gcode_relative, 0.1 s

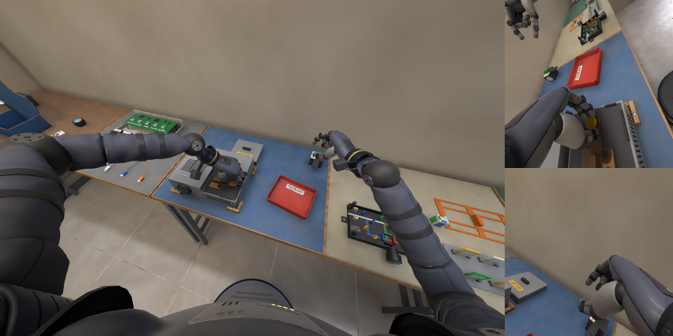R 574 -185 223, 49 41 -77, 84 3 55, 16, tips 15 25 125, 15 68 126, 6 44 75, -10 40 66, -22 39 59. L 499 113 81, 0 0 -100, -10 99 0, 17, tips 15 -31 124, 24 -63 125, 6 -63 125, -10 -41 57, -21 -41 52. Base. Head 4 50. Camera 126 7 632, 64 5 -77, 7 -100 0

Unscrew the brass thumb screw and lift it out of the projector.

T2 G91 G1 X0.0 Y0.0 Z0.0 A0.0 B-0.2 C5.9 S2.4
